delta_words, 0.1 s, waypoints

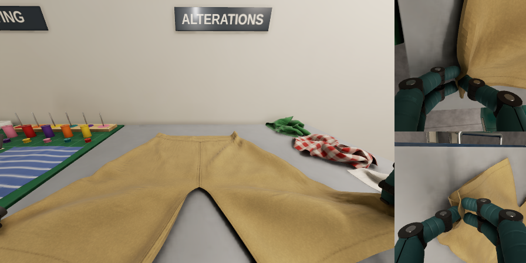R 285 160 123, -47 88 1, -88 -47 0, 0, tips 0 -6 142, 12 9 145, -12 11 145. L -301 208 111, 12 99 0, 99 -12 1, 0, tips 0 6 142, 12 -8 145, -12 -9 145. Base. Head 0 23. Camera 1002, 0 39 92, 100 0 0

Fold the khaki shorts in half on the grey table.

R left 6 down 21 near 7 tipright 4t500519489i500485493m500484493 L left 1 down 3 near 4 tipaway 0t500482490i500517492m500517492 B500500500 E496500
